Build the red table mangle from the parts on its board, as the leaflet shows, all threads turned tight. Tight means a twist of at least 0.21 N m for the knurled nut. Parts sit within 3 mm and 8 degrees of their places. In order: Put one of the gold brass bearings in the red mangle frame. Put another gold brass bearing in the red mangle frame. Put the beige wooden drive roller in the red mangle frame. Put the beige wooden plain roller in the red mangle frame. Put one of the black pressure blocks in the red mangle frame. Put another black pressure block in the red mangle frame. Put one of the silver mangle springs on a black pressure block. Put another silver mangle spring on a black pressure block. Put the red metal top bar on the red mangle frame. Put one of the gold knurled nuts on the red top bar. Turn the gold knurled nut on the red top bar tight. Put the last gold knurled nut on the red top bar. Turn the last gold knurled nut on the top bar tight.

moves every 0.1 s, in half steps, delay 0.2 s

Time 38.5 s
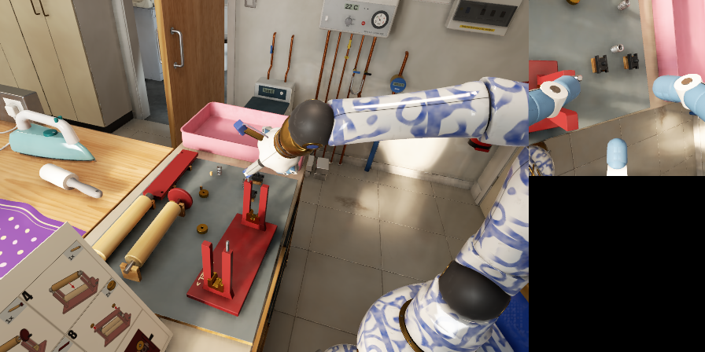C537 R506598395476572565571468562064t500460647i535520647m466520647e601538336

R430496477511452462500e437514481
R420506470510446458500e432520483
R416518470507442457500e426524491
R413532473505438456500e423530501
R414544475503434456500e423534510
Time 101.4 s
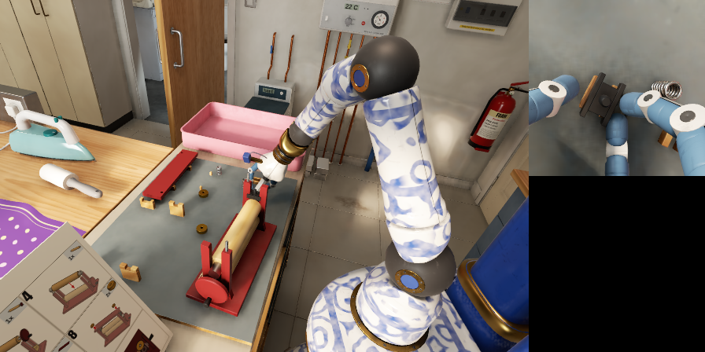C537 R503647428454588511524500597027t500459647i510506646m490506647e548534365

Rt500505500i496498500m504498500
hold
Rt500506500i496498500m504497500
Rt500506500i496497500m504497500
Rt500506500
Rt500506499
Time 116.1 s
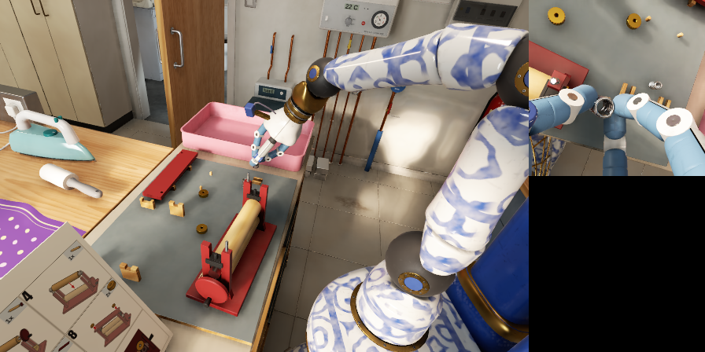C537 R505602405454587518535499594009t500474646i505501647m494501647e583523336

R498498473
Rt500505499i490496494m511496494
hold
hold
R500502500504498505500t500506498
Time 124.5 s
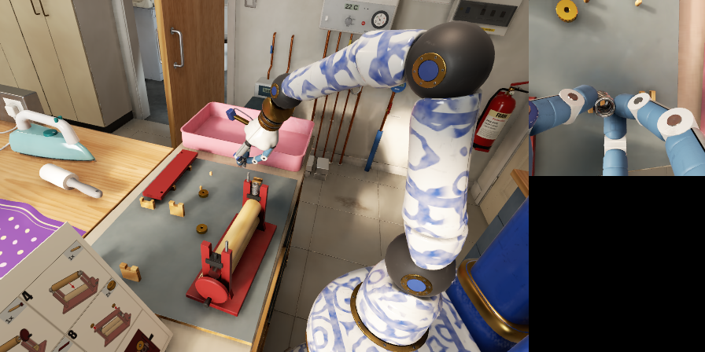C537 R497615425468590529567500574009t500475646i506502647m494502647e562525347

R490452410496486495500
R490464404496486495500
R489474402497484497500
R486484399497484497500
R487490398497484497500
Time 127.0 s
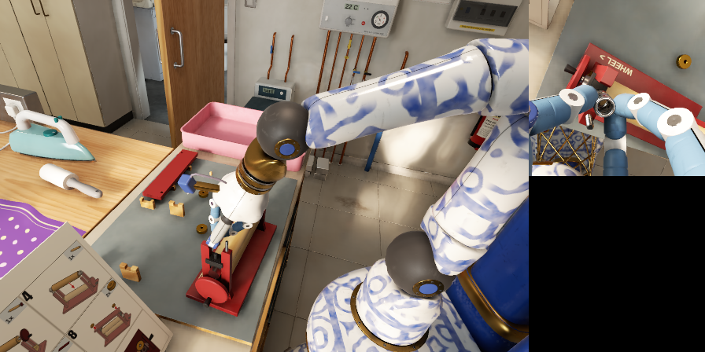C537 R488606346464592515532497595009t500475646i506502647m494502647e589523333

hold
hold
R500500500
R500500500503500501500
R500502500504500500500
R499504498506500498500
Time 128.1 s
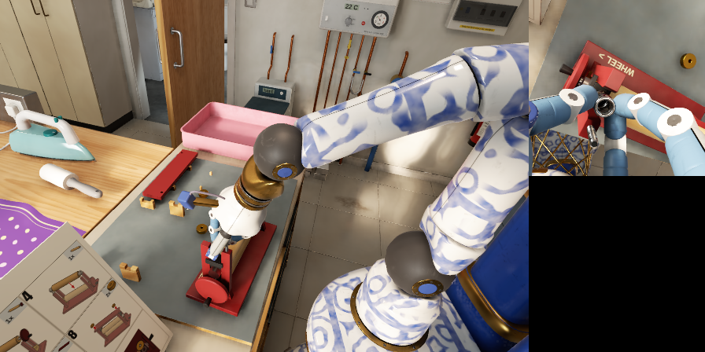C537 R488612346465592518533494594009t500475646i506502647m494502647e585523333

hold
hold
hold
Rt500496499i502503500m498503500
Rt500497499
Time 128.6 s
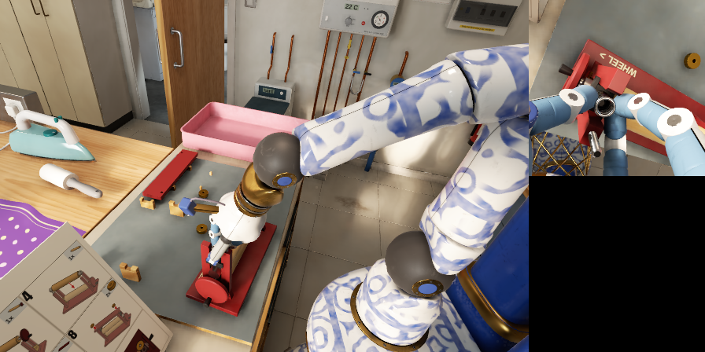C537 R488614345464592518532494594009t500475646i506502647m494502647e584523333

Rt500497499
Rt500494500i502502500m498502500
Rt500492501i502502500m498502500
Rt500491501i503502500m497502500
Rt500491501m498501500
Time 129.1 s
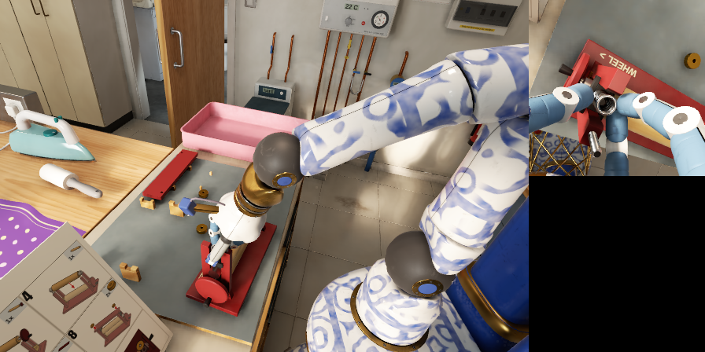C537 R488614345465592518532494594016t500470645i508504647m492505647e584523333

Rt500494501
Ri500500499m500500499
hold
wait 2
R506478500
R512456498
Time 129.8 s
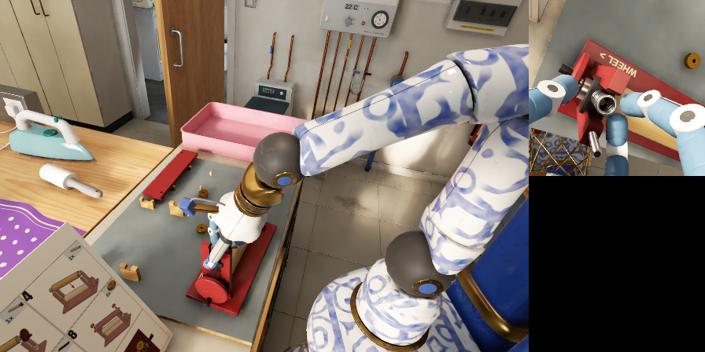C537 R488614345465592518532494594027t500459647i510506646m490506646e584523333

R513448495
R509454496
R504474499
hold
hold
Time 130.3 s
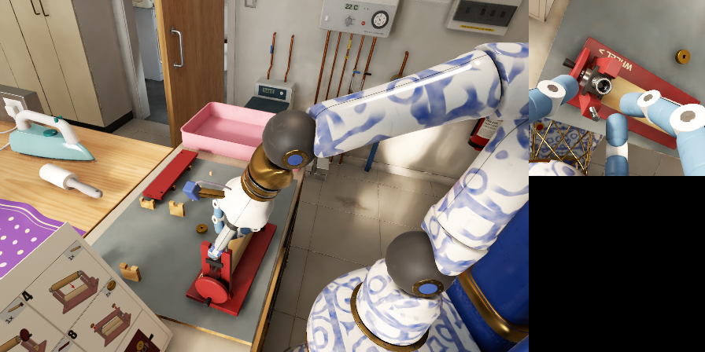C537 R490604345464592518532494594027t500459647i510506646m490506646e591524332

R500500500
hold
R500494500e500496494
R500482500e499482492
R500466500e499466496
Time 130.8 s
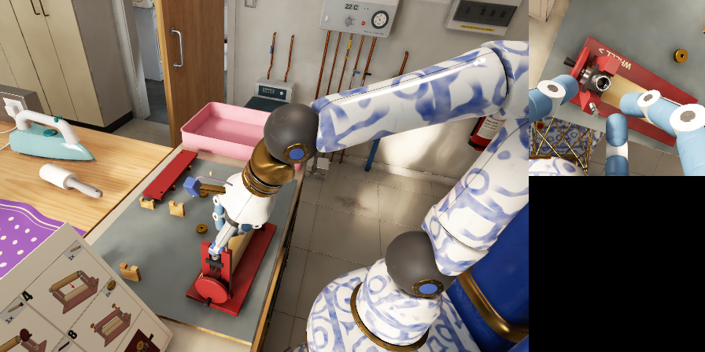C537 R490603345465592518532494594027t500459647i510506646m490506646e591524332

R500454500e500458500
R500452500e501458502
R500456500e500458500
R501468502e497458499
R500484500
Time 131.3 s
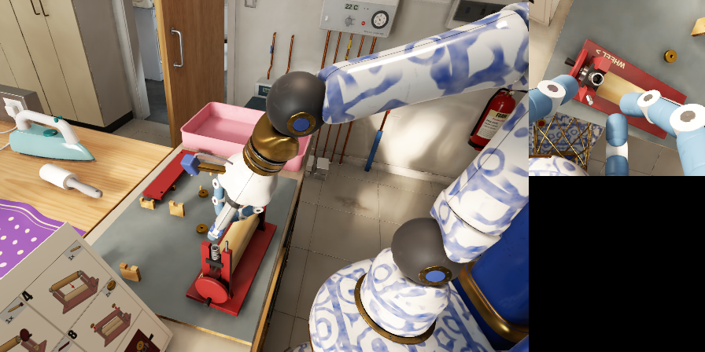C537 R490593345464592518532494594027t500459647i510506646m490506646e592515332

hold
R500500500
hold
hold
hold
B499496500
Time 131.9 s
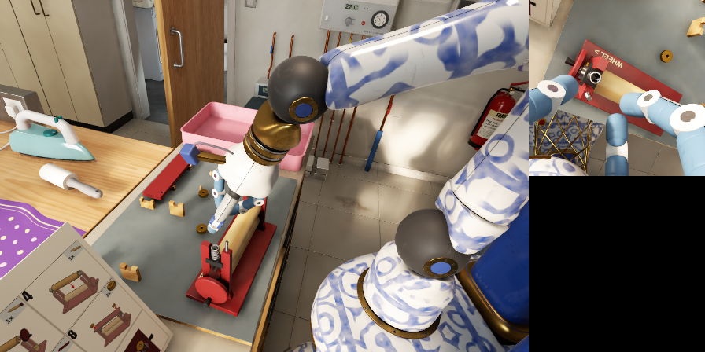C537 R490590345465592518532494594027t500459647i510506646m490506646e591510331

B496489500
B493481500
B491474500
B489467500
B487462500
B486458500
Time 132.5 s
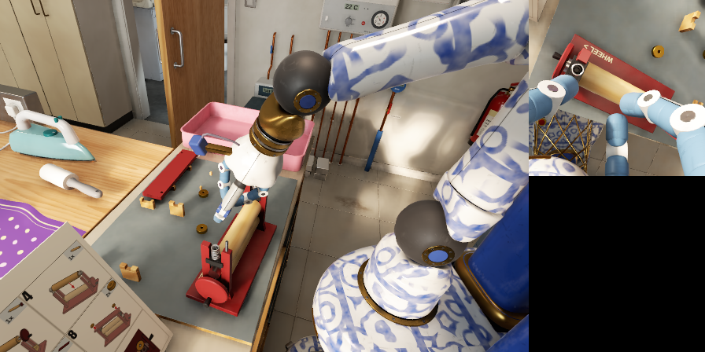C537 R493590352465592518532494594027t500459647i510506646m490506646e593510339

B486457500
B485457500
B486458500
B487461500
B489466500
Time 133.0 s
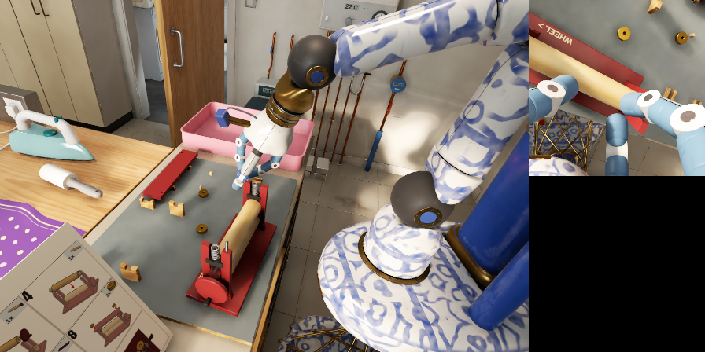C537 R498590375465592518532494594027t500459647i510506646m490506646e600510362

B490472500
B493479500
B496487500
hold
hold
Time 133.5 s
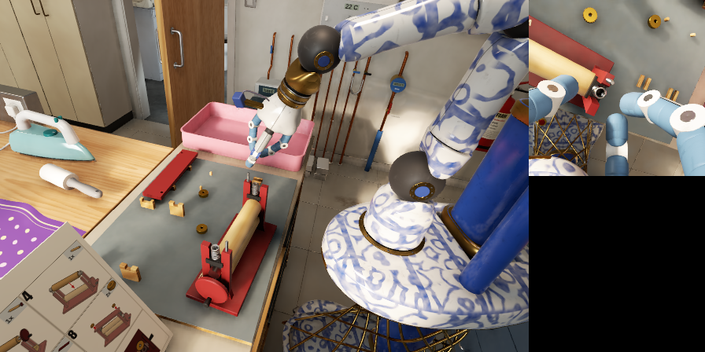C537 R504590393464592518532494594027t500459647i510506646m490506646e604510379

hold
hold
R499500503t500503500i503501501m497501501
R490504508501494497500t500508500i519511500m482511500
R480510514502486495500t500502500i523513500m477513500
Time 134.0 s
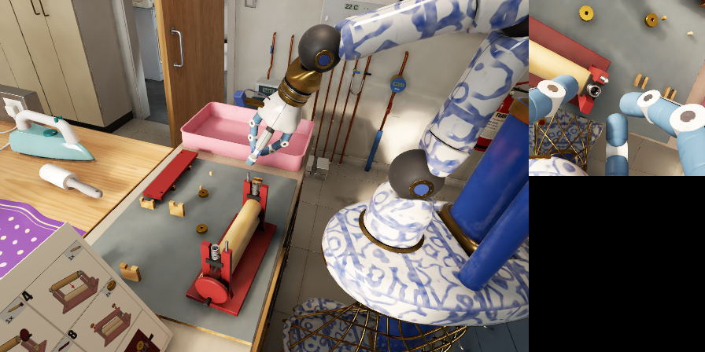C537 R504590394465592518532494594027t500459647i510506646m490506646e604510380

R467516525505480492500t500494500i524514500m476514500
R459522533507474489500t500486500i520512500m479512500
R452524537507468489500t500483500i518510500m482510500
R448524539508466488500t500486500i515509500m485508500
R448524539508466488500
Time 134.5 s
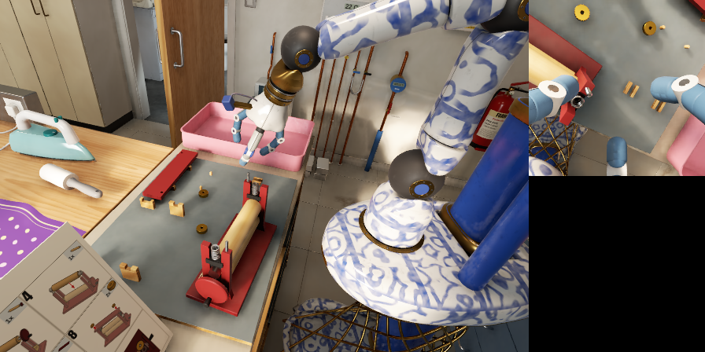C537 R497593399468593516518489598068t500456647i536521647m464521647e595509383

R448524539507466489500
R449524540505466490500
R449526540505466490500t500499500
R448526539505466492500
R448524539505466492500
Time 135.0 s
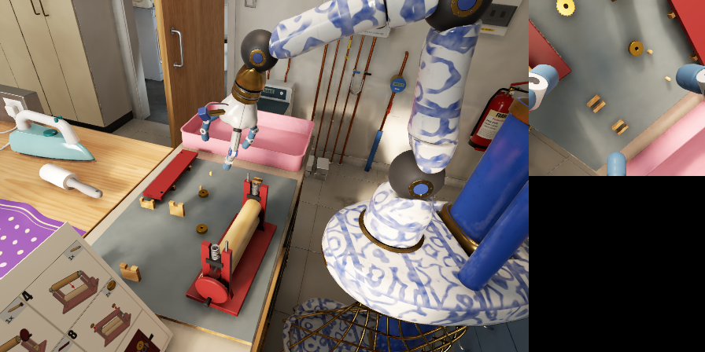C537 R483600409474596513485483597099t500443647i550529647m450528647e574511387

R450524538505466492500
R449526540505466490500
R449526540503466490500
R448526539504466492500
R448524539504466492500
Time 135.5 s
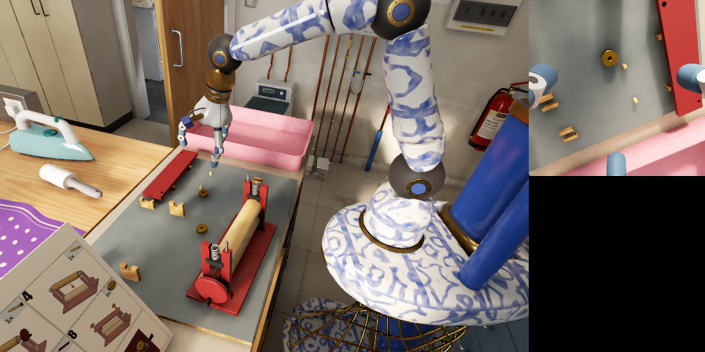C537 R469607420480598509453482586100t500442647i550529647m450528647e556517394

R448524539504464492500
R449526540502464493500
R448526539501466491500
R448524539501466491500
R448526537500464494500
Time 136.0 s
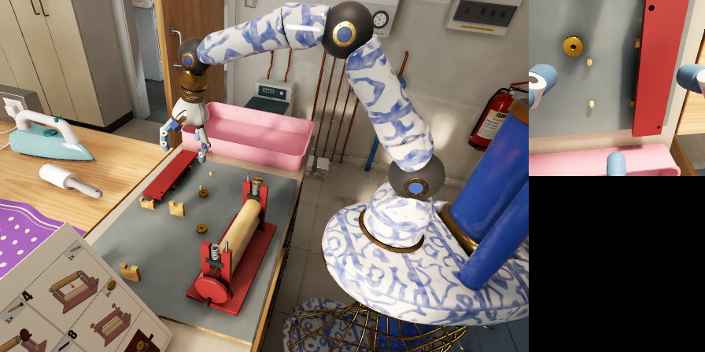C537 R455614430486599506426486565100t500442647i550529647m450528647e539530404

R448526539500464494500
R448526539500466494500
R454530532500472496500
R463532527501478497500
R472534521499482498500
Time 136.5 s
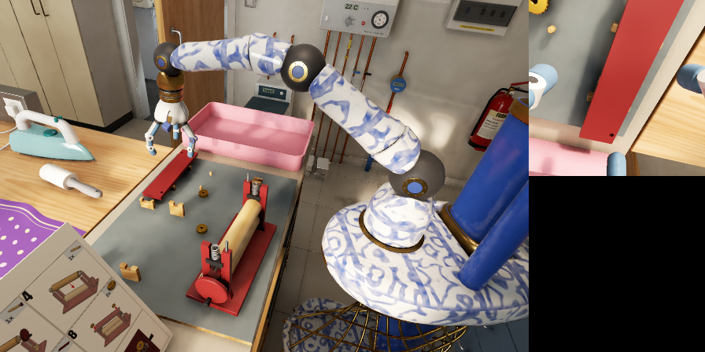C537 R442622441493600502408493537100t500442647i550529647m450528647e523553413

R481540513500488500500e467608502
R491536505
R498516501
R500502500500500500500
hold
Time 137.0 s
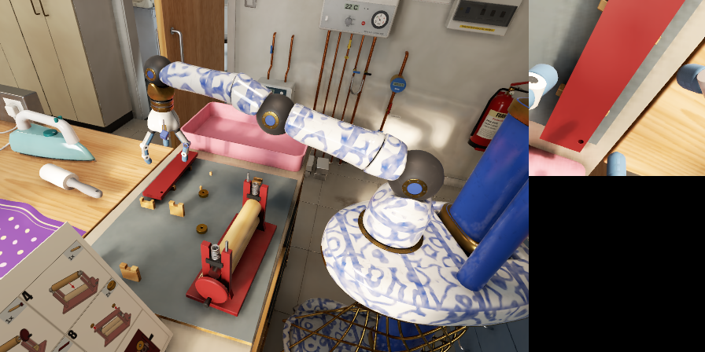C537 R436632446495600501403495524100t500442647i550529647m450528647e514578415

hold
hold
hold
R498520501e508482505
R500542500e512470508
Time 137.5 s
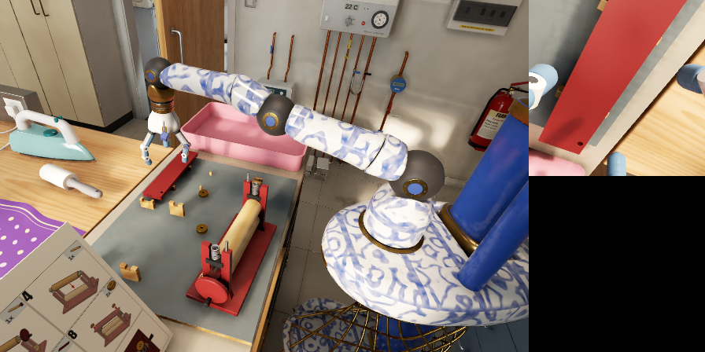C537 R436632446495600501403495524100t500442647i550529647m450528647e514579415

R502550499498500501500e511478507
R502550499
R500542500
R501532502
R500516500501500502500
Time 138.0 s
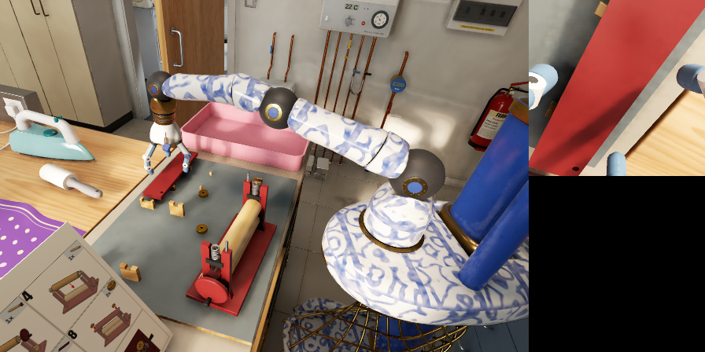C537 R436642445495600500403495524100t500442647i550529647m450528647e515575417

hold
hold
hold
Rt500511500i492495500m510495500
Rt500517500i485491500m514492500
hold
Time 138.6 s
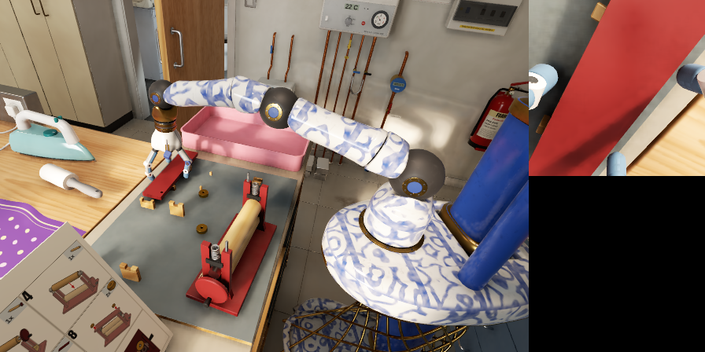C537 R436647445494600500403494524100t500442647i550529647m450528647e515575417

Rt500510499
Rt500515497i493495499m507496499
Rt500520495i491492497m509493498
Rt500523494i490489497m511490497
Rt500525494i490486497m512486497
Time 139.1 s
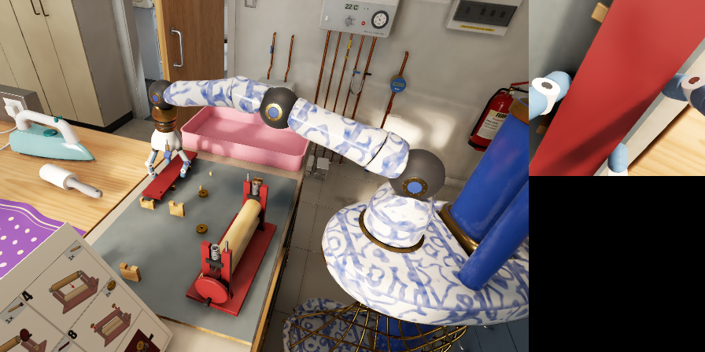C537 R436646445494600500403494524075t500454647i538524647m461524647e515575417

Rt500525494i490482496m511483496
Ri491480496m510481496
hold
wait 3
R502496499
hold
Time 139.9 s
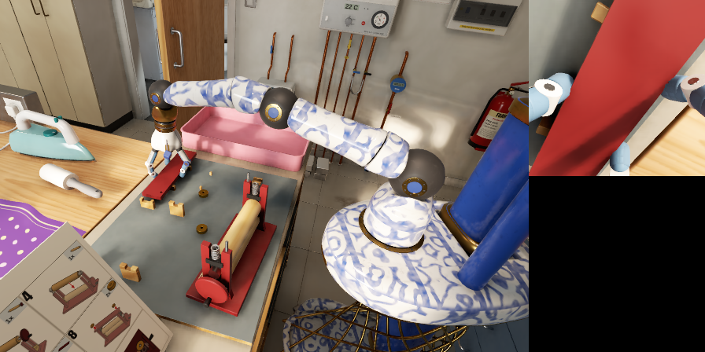C537 R436647445494600500403495524072t500456647i537523647m464524647e515575417

hold
hold
R502476499
R505454496
R519440482
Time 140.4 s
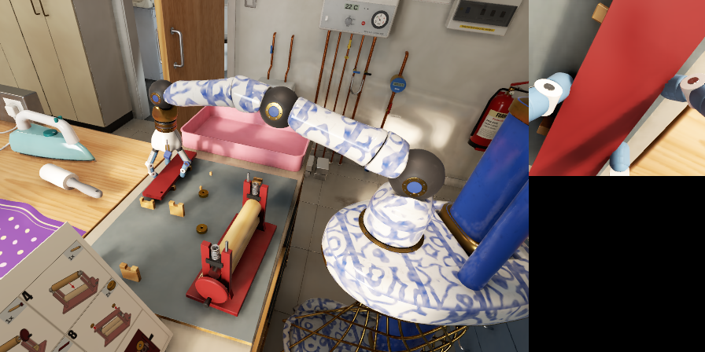C537 R436646445495600500403495524072t500455647i537523647m464524647e516575417

R537436467500502500500
R553436453
R564442444499504498500
R567446439
R567448439499504498500
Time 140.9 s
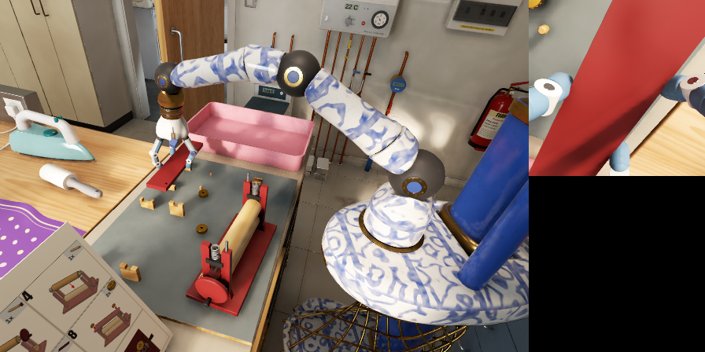C537 R444631437494600501403494525072t500455647i537523647m464524646e523553414

R567448439
R567446439499502498500
R564446438499504498500
R564448438
R564448438499502496500
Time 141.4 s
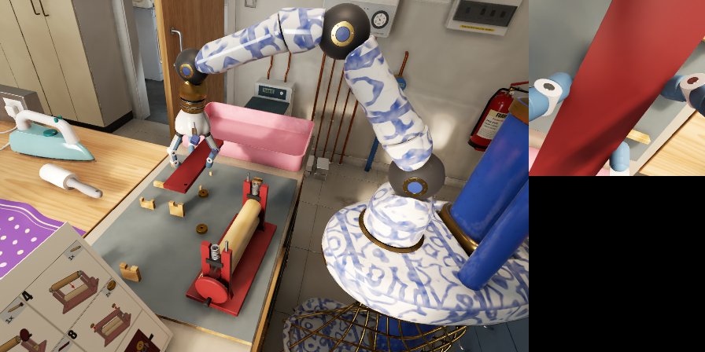C537 R462618421494600502404493528072t500455647i537523647m464524646e540529405

R562448438499504496500
R560448439499504498500
R560450443
R548460456499502498500
R531472469
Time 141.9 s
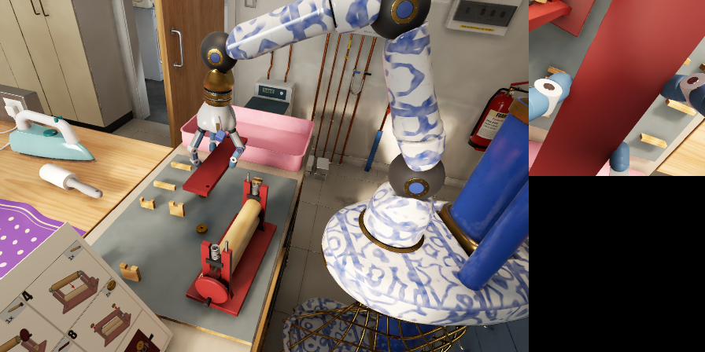C537 R479604405494600502405494531072t500455647i537523647m464524646e558516394

R513486484
R504494494
hold
R500496500499500498500
R500496500
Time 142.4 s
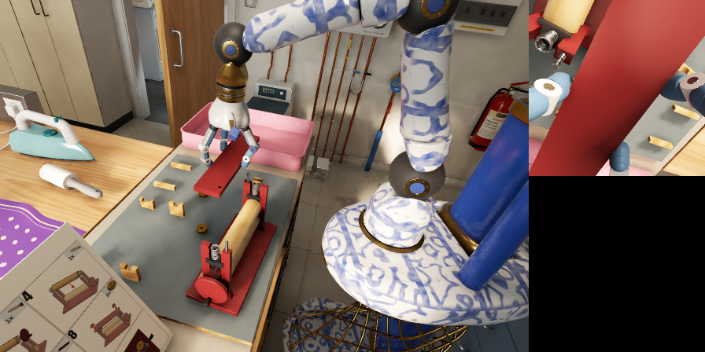C537 R485600399495600502405494532072t500455647i537522647m464523646e567513390

hold
hold
hold
R496498482
R492498462
R486496439
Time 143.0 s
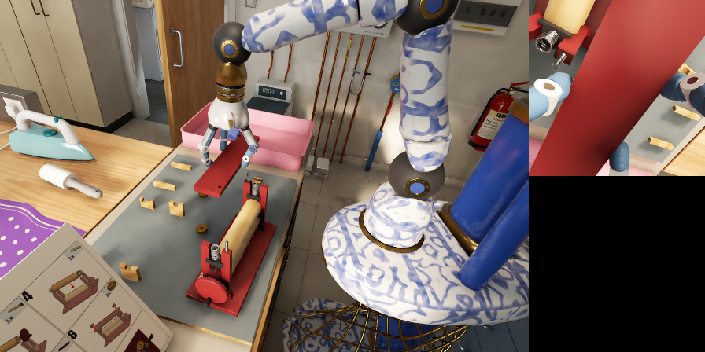C537 R485600399495600502405495532072t500455647i537522647m464523646e566513391

R483496427
R483498421
R484498423
R486496441
R492496460
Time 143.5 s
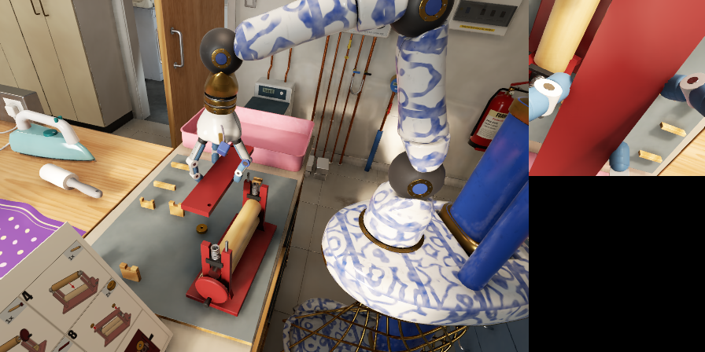C537 R482600383495600502405495532072t500455647i537522647m464523646e563514388

R495498481
R500498494
hold
hold
R519500495500502500500
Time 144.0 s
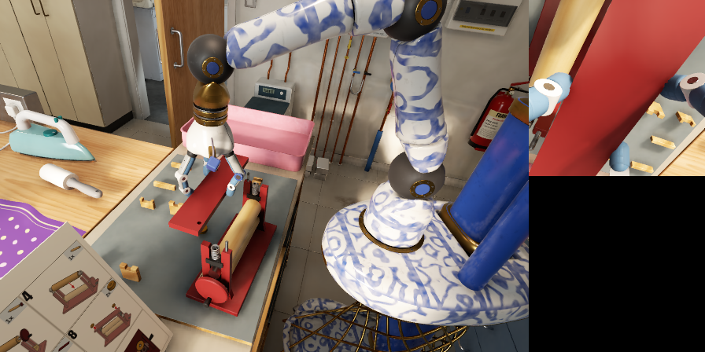C537 R479600373495600502405495532072t500455647i537522647m464523646e560515386

R538504488
R554504484499502498500
R554506484499504496500
R540510487
R523514493
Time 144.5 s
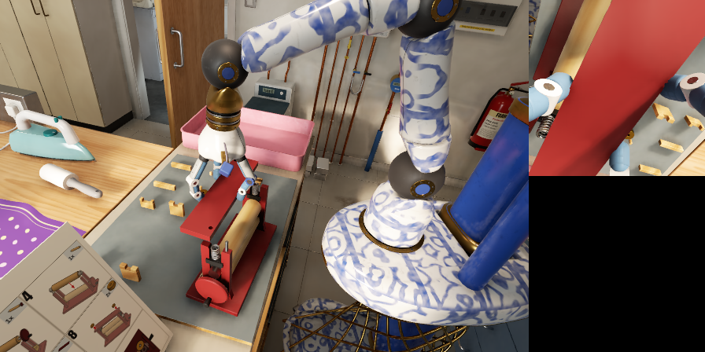C537 R487601371495600502406495533072t500455647i537522647m464523646e566513385

R510516498
R504516499
R500508500
hold
hold
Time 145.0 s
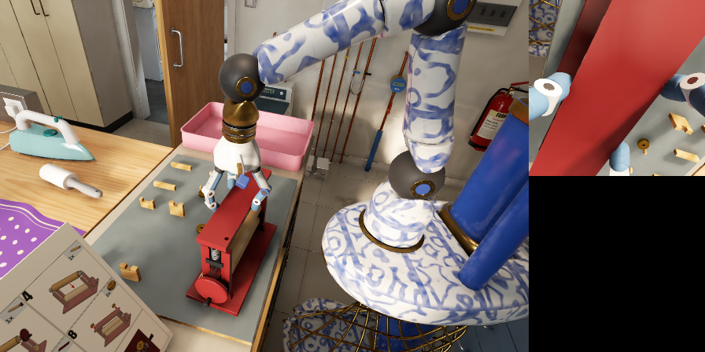C537 R493605369497600501406496535071t500455647i537522647m464523646e569512384

hold
R500510500
R502520499
R502522499
R500514500
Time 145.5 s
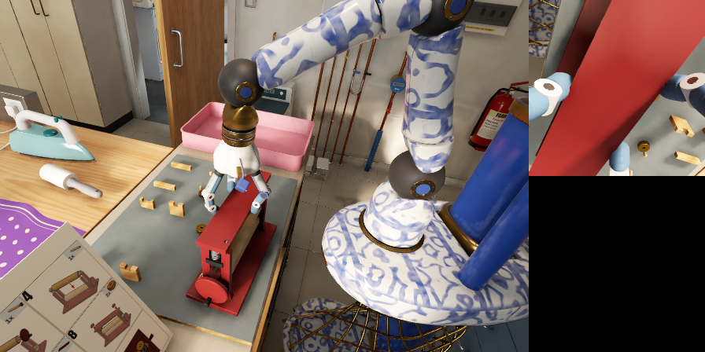C537 R493608369497600501406497535071t500455647i537522647m464523646e568512384

R500506500
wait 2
R500504500t500502500i499499500m500498500
Rt500501500i500500501m500500501
Rt500499500i501500500m499500500
R500502500t500499500i502500500m499500500
Rt500499500i502500500m498500500
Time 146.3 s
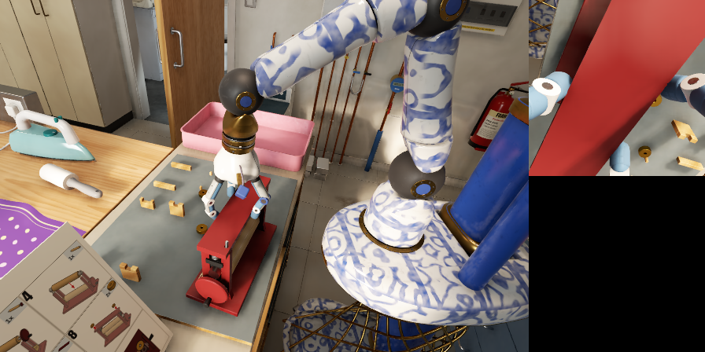C537 R493611369497600501406497535074t500453647i537523647m464524647e566512384

Rt500498500i503501500m497501500
Rt500492500i509504500m490504500
Rm490503500
Rt500496500i506502500m493502500
Rm497500500
R500488500
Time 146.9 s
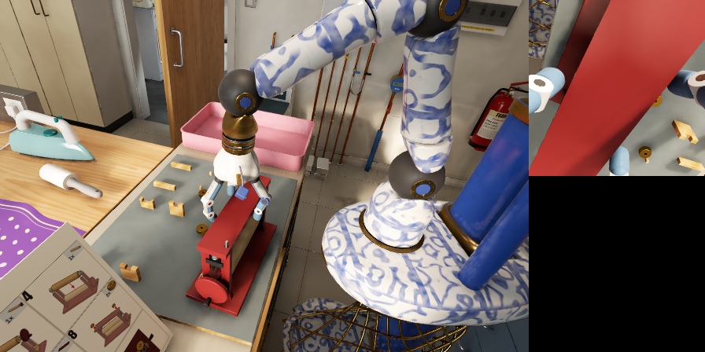C537 R493611369497600501406497535089t500446647i545527647m456528647e566512384

R500468500
R501456502
R501454502
R500466500
hold
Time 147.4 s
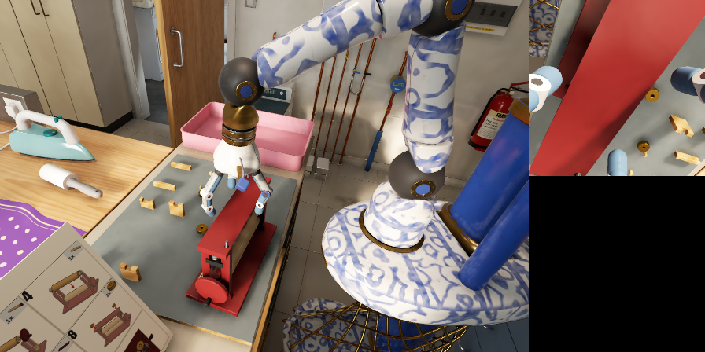C537 R493605369497600501406496535092t500445647i547527647m453527647e569512384

R500498500500500500500
hold
hold
hold
hold
hold
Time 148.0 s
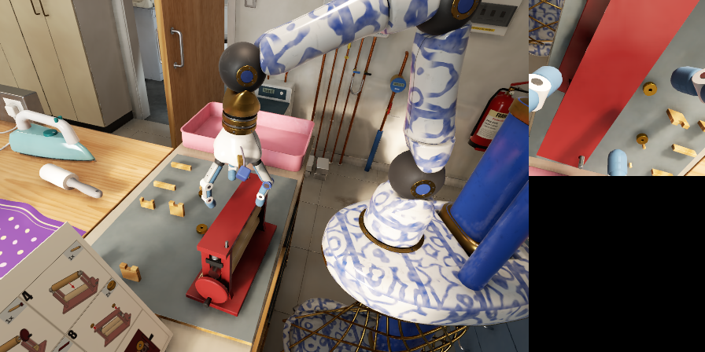C537 R493601369497600501406496535092t500445647i547527647m453527647e570511384

R498502501
hold
R500500500
hold
R499498503500498500500t500502500i498499500m502498500
R490496519500488500500t500508500i493496500m507496500
R481494539500478500500t500512500i490494500m510494500
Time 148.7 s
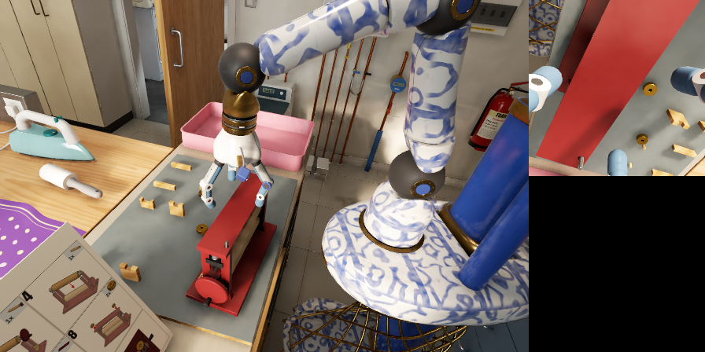C537 R492601369497600501406496534092t500445647i547527647m453527647e570511384

R468494563502462499500t500511500i490494500m510494500
R460498581501448497500t500512500i490494500m510494500
R455506590501442497500t500513500i489494500m511494500e458516537
R454516594501438497500t500512500i489494500m511494500
R453530592501436497500t500508497i490494497m510494497
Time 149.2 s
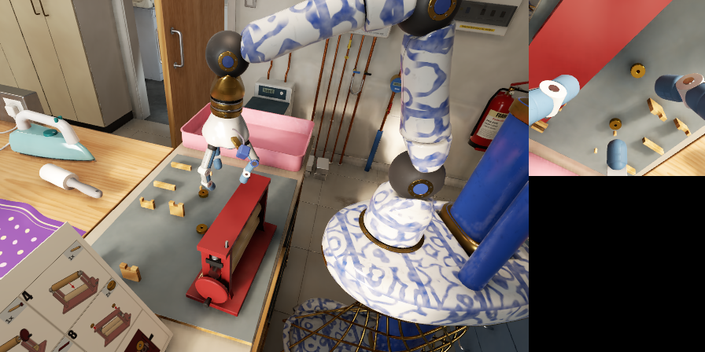C537 R485600384497600501400497502063t500461647i534520647m466520647e566513387

R456544587502436499500t500503500i498499500m502499500
R459558579500438500500t500504499i496498499m504497499
R465568571500440500500t500512497i487493495m513492495
R467576566502440499500t500502499i497498499m503498499
R467580561502442499500t500496501i503502501m497502501
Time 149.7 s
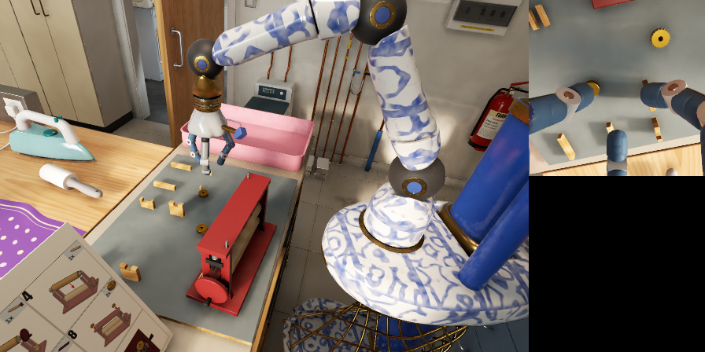C537 R473612408499600500416499447040t500473646i524514646m476514646e552520400

R473582553500450500500i508504503
R478580543500460500500m495503502
R486568525501476502500i502501501
R495552508501490502500
R499526503
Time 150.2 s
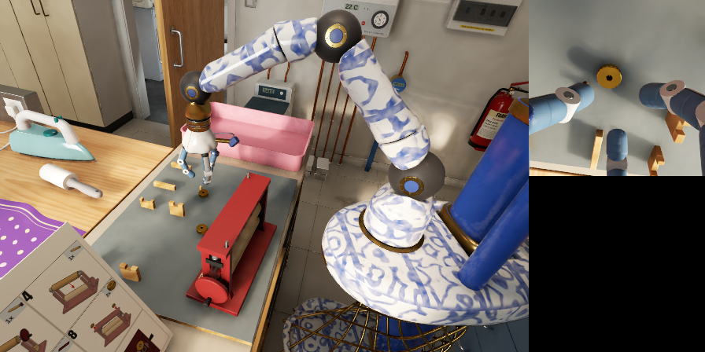C537 R466633422501600499447500415041t500471646i525514646m476514646e539533412

R500508500
hold
hold
R500504500500494500500
R501510502500486500500
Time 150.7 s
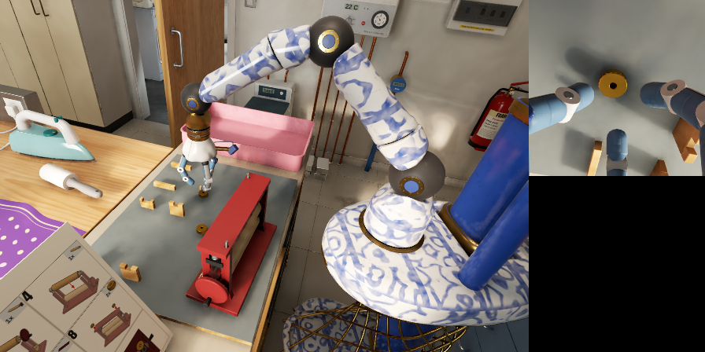C537 R465638423500600500449500414042t500471646i525514647m475514646e536536414

R503518503500482500500
R503524503500480500500
R501530502500482500500
R501532502500488500500
R500530500
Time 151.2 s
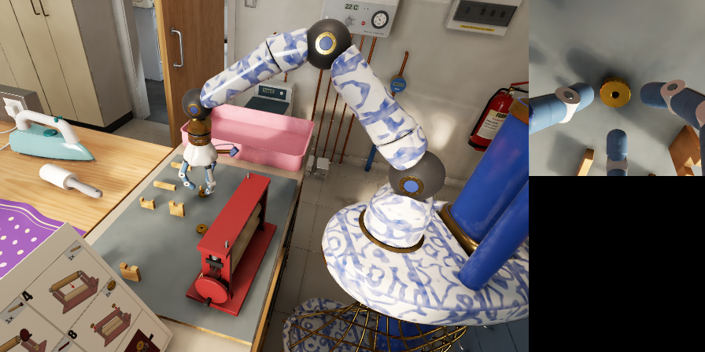C537 R466643424500600500462500407042t500471646i525514647m475514646e536538415

R500524500
R500512500
hold
R502500499
hold
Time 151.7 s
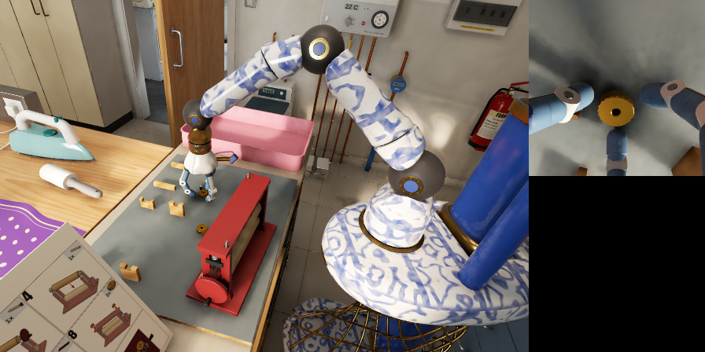C537 R466649424500600500465500406042t500471646i525514647m475514646e533541417

Rt500502500i498499500m502499500
Rt500504500i496498500m504498500
Rt500504500i496498500
Rt500504500i496498500m504498500
Rt500504500i496497500m504498500
Rt500504500i496497500m504497500
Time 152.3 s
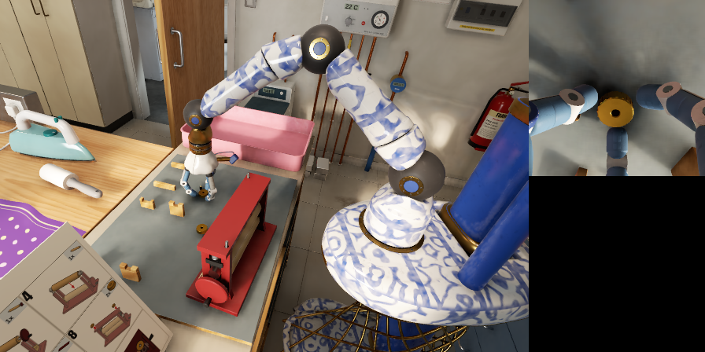C537 R466649424500600500465500406034t500475646i522513647m478513646e534541417

Rt500504500i496497500m504497500
Rt500504500i496498500m504497500
Rt500499500i495498500m504498500
Rt500502499i496498498m504498498
Rt500508497i490495495m510495495
Rt500513494i485492491m515491491
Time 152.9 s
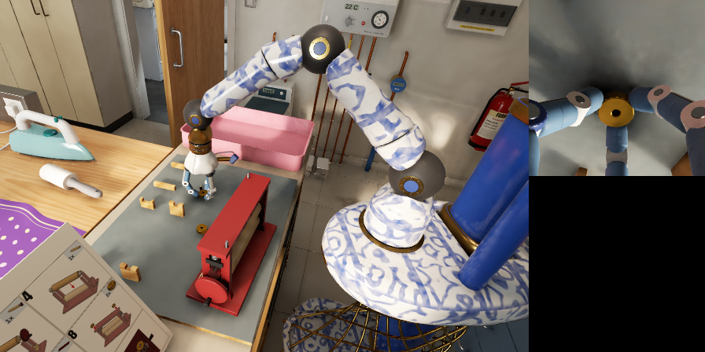C537 R466649424500600500465500406024t500479647i517509647m483510647e534541417

R500496500t500513494i484491491m516491491
R500478500
R503458497500494500500i485492492
R515438488500480500500
R526428478500464500500
